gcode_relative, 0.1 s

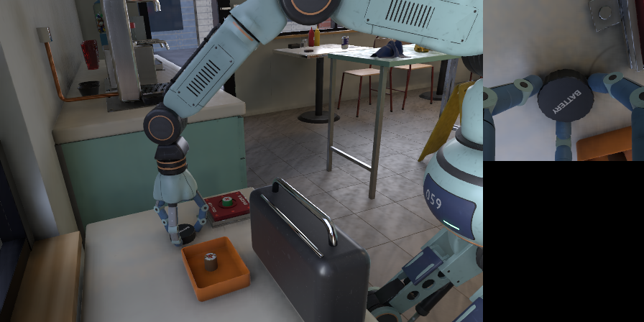R 588 -110 17, 1 1 -100, -77 64 0, 53, tips 0 -33 147, 31 18 147, -30 18 147. Base. Camera 526 574 458, -11 -92 -39, -99 15 -6

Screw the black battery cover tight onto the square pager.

G91 G1 X0.0 Y0.0 Z0.0 A0.0 B0.0 C0.0 S36.1
M100 (thumb) 0.0 12.5 -5.7
M100 (index) -14.1 -8.8 -6.8
M100 (middle) 14.0 -8.8 -6.9
